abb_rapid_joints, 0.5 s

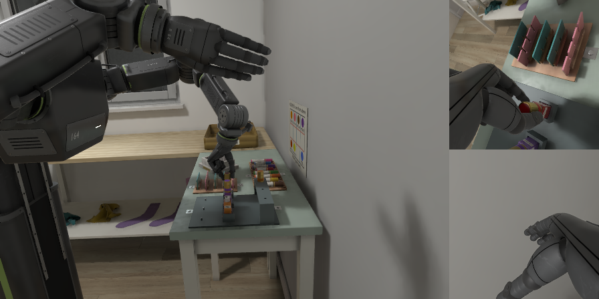R joints 61 71 -33 134 -132 72 -32, 522 -241 435, 72 66 -20, 60 -74 -29, 81, tips 13 -10 103, 18 89 104, 3 90 105, -11 90 102, -24 88 86. L joints 102 22 -127 93 112 -76 -154, 472 131 81, 23 -15 -96, 80 -53 28, 10, tips 19 -24 104, 13 -55 106, 6 -38 53, -8 -36 47, -18 -35 43. Torso joints 708. Base. Camera 508 -695 398, -4 96 -27, 100 3 -6
T_ROB_R: MoveAbsJ [60.6,70.5,-32.6,133.7,-131.9,72.3,-32.3], vmax, fine, tool0;
T_ROB_R: g_MoveTo 80.6;
T_ROB_R: Set_thumb [12.5,-10.4,103.3];
T_ROB_R: Set_index [17.8,89.0,104.3];
T_ROB_R: Set_middle [3.3,89.6,105.3];
T_ROB_R: Set_ring [-10.6,89.9,102.2];
T_ROB_R: Set_little [-23.6,87.9,85.8];
T_ROB_L: MoveAbsJ [102.5,22.4,-127.1,92.6,112.2,-76.3,-154.2], vmax, fine, tool0;
T_ROB_L: g_MoveTo 9.5;
T_ROB_L: Set_thumb [19.3,-24.2,104.5];
T_ROB_L: Set_index [12.6,-55.0,105.8];
T_ROB_L: Set_middle [5.7,-37.7,52.6];
T_ROB_L: Set_ring [-8.1,-35.9,46.7];
T_ROB_L: Set_little [-18.3,-35.1,42.8];
Set_torso [708.5];
Set_base [0.0,0.0,0.0];

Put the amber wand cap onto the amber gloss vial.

T_ROB_R: MoveAbsJ [60.5,70.6,-32.7,133.7,-132.1,72.1,-32.2], vmax, fine, tool0;
T_ROB_L: MoveAbsJ [105.6,23.9,-125.5,86.5,125.2,-75.8,-127.2], vmax, fine, tool0;
T_ROB_L: g_MoveTo 19.9;
T_ROB_L: Set_thumb [14.6,-16.4,104.5];
T_ROB_L: Set_index [12.6,-62.1,104.9];
T_ROB_L: Set_middle [5.7,-36.0,59.3];
T_ROB_L: Set_ring [-8.1,-34.9,51.1];
T_ROB_L: Set_little [-17.9,-33.6,47.3];
Set_torso [709.4];
